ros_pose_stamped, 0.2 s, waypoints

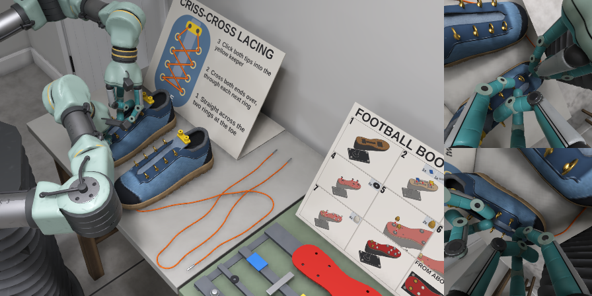R 436 59 97, 25 40 -88, -81 -41 -42, 7, tips 0 24 111, 6 0 145, -5 0 145. L 479 86 120, -21 -32 -92, -83 -45 34, 21, tips 0 -28 103, 12 -7 147, -12 -7 147. Base. Camera 461 -954 1000, 18 69 -70, 97 -26 0
right_pose: {position: {x: 0.4357, y: 0.0593, z: 0.0967}, orientation: {x: -0.840, y: 0.484, z: -0.009, w: 0.245}}
right_gripper: {position: 0.0070}
right_thumb: {thumb_x: 0.0000, thumb_y: 0.0242, thumb_z: 0.1113}
right_index: {index_x: 0.0055, index_y: 0.0002, index_z: 0.1449}
right_middle: {middle_x: -0.0046, middle_y: 0.0005, middle_z: 0.1446}
left_pose: {position: {x: 0.4790, y: 0.0862, z: 0.1195}, orientation: {x: 0.850, y: -0.489, z: -0.010, w: 0.195}}
left_gripper: {position: 0.0214}
left_thumb: {thumb_x: 0.0000, thumb_y: -0.0281, thumb_z: 0.1026}
left_index: {index_x: 0.0125, index_y: -0.0072, index_z: 0.1467}
left_middle: {middle_x: -0.0116, middle_y: -0.0070, middle_z: 0.1467}
base: {forward: 0.0000, left: 0.0000, turn_left: 0.000}

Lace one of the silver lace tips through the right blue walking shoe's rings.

right_pose: {position: {x: 0.4396, y: 0.0594, z: 0.0962}, orientation: {x: -0.840, y: 0.484, z: -0.010, w: 0.246}}
right_gripper: {position: 0.0000}
right_index: {index_x: -0.0015, index_y: -0.0005, index_z: 0.1415}
right_middle: {middle_x: 0.0014, middle_y: -0.0006, middle_z: 0.1416}
left_pose: {position: {x: 0.4790, y: 0.0862, z: 0.1194}, orientation: {x: 0.850, y: -0.489, z: -0.010, w: 0.195}}
left_gripper: {position: 0.0209}
left_thumb: {thumb_x: 0.0000, thumb_y: -0.0281, thumb_z: 0.1006}
left_index: {index_x: 0.0127, index_y: -0.0075, index_z: 0.1470}
left_middle: {middle_x: -0.0115, middle_y: -0.0071, middle_z: 0.1467}
base: {forward: 0.0000, left: -0.0002, turn_left: 0.000}
